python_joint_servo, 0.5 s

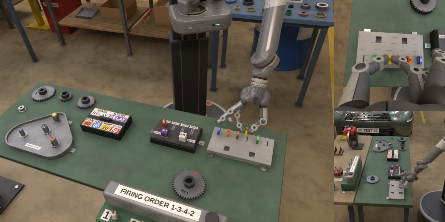R joints -55 60 -40 108 23 6 129, 660 107 77, 47 -30 -83, -48 -87 4, 1, tips 0 -13 174, 30 113 166, 0 12 177, -30 113 167. Torso joints 852. Base. Camera 1395 -250 914, -73 4 -68, 12 99 -7
arm.servo_j([-0.954, 1.046, -0.695, 1.886, 0.398, 0.108, 2.251])
arm.gripper.move(0.001)
arm.move_thumb(0.000, -0.013, 0.174)
arm.move_index(0.030, 0.113, 0.166)
arm.move_middle(0.000, 0.012, 0.177)
arm.move_ring(-0.030, 0.113, 0.167)
torso.move(0.852)
base.move(0.000, 0.000, 0.000)

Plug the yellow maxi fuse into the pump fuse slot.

arm.servo_j([-0.759, 0.895, -0.620, 2.088, 0.320, -0.095, 2.208])
arm.gripper.move(0.000)
arm.move_thumb(0.000, 0.022, 0.152)
arm.move_index(0.030, 0.099, 0.175)
arm.move_middle(0.000, -0.040, 0.138)
arm.move_ring(-0.030, 0.108, 0.170)
